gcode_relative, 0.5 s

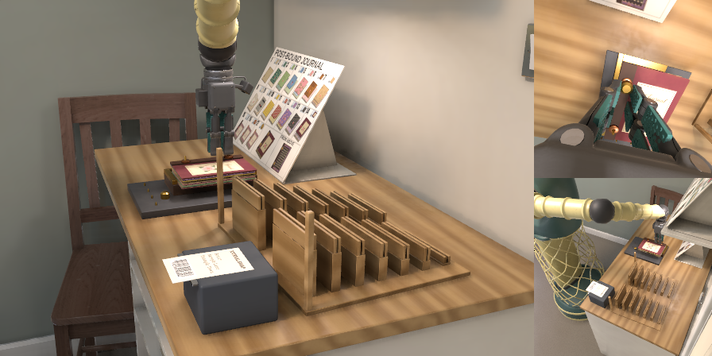R 638 345 97, 0 0 -100, 14 -99 0, 18. Base. Camera 505 -993 463, 17 93 -31, 98 -18 0

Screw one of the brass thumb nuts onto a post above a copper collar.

G91 G1 X6.6 Y16.0 Z-0.2 A-0.3 B0.1 C-57.9 S10.3
